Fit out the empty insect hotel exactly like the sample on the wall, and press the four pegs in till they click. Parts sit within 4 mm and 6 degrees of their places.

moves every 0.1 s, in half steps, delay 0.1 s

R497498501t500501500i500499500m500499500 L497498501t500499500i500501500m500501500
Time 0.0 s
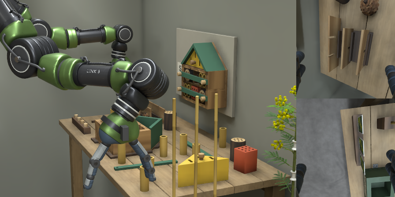C512 R483602512500600500593500537126t500425646i512574647m488574647e425539562 L482599756544588518418548468126t500575645i512426647m488426647e391536720

R500484500493500492500t500509500i500491500m500491500 L491498495501506498500t500491500i500509500m500509500
R505464496484500480500t500512500i500488500m500488500 L483496486505516496500t500488500i500512500m500512500
R507440495476500468500t500511500i500489500m500489500 L473494475508526493500t500489500i500511500m500511500
R506420494471500461500t500510499i500490499m500490499 L468494471510530494500t500489500i500511500m500511500
R505402496470500460500t500511500i500489500m500489500 L466492467511532492500t500489500i500511500m500511500
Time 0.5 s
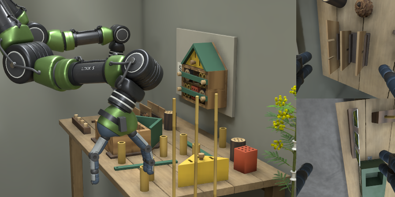C512 R485597511511599492593493537107t500437646i512561647m488561647e421543565 L480599753548586516417550476108t500563646i512438647m488438647e388540718

R506390494470500460500t500511500i500489500m500489500 L466492467510532494500t500489500i500511500m500511500
R507378495469500462500t500504500i500497500m500497500 L467492465510534494500t500499500i500500499m500500499
R507368492470500463500t500515500i500489500m500489500 L469490464512534495500t500490500i500508500m500508500
R506360494472500464500t500502500i500499500m500499500 L468490464513532498500t500497500i500504500m500504500
R506358494474500465500t500515499i500488500m500488500 L468490464513532501500
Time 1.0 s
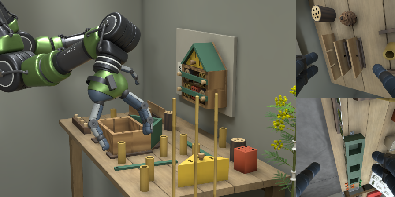C512 R487573509537588472588476541079t500452646i512548647m488548647e412550571 L474597746554583511416554500085t500551646i512449647m488449647e378548712

R497368498476498466500t500497500i500501500m500501500 L466488463512532502500t500493500i500507500m500507500
R485390503475492467500 L466488463512532502500t500482498i500515499m500515499
R462418518480482475500t500493500 L465488464512532502500t500495500i500504500m500504500
R441446536485470487500 L465488464514532503500t500506500i500495500m500495500
R429468552492460498500 L464488462514532503500
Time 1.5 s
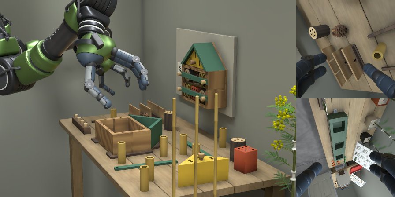C512 R486550509557573462579465550079t500452646i512547647m488547647e407553574 L468595738555583506418552524062t500539645i512460646m488460646e371552707

R429484561496454507500 L464486462515532502500
R437494568501452514500 L466486463515532502500
R446502571503452520500 L466488463514530503500
R452506574503454520500 L467488461516530504500
R456510578503454520500 L467488461515530506500
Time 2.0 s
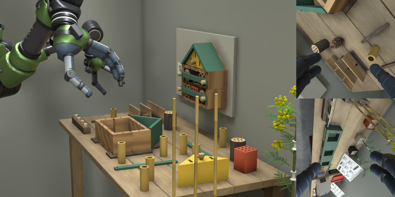C512 R473548522561576480561470573080t500451646i512548647m488548647e396558579 L462593730554584503425547546080t500549646i512452647m488452647e363556703

R459512580503454520500 L466486463515532506500
R461514581503454520500 L464486462515532506500
R465516583501452519500 L464486462515532506500
R466516584500452516500 L465488460515530506500
R470518586498452515500 L466488463514530508500
